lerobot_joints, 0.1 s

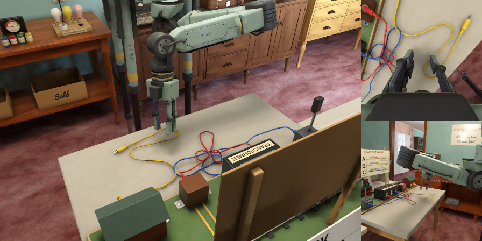R joints -41 105 84 132 89 79 144, 597 -184 90, 24 -11 -97, -82 -56 -14, 38. Torso joints 617. Base. Camera 1258 -431 650, -72 33 -61, 42 91 -1
{"j1.pos": -41.2, "j2.pos": 104.8, "j3.pos": 83.6, "j4.pos": 132.0, "j5.pos": 88.9, "j6.pos": 79.0, "j7.pos": 143.7, "grip.pos": 32, "t1.pos": 617.2, "forward.pos": 0.0, "left.pos": 0.0, "turn_left.pos": 0.0}

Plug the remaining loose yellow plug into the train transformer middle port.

{"j1.pos": -30.2, "j2.pos": 103.7, "j3.pos": 85.6, "j4.pos": 126.7, "j5.pos": 85.4, "j6.pos": 79.4, "j7.pos": 148.5, "grip.pos": 32, "t1.pos": 617.3, "forward.pos": 0.0, "left.pos": -0.1, "turn_left.pos": 0.0}
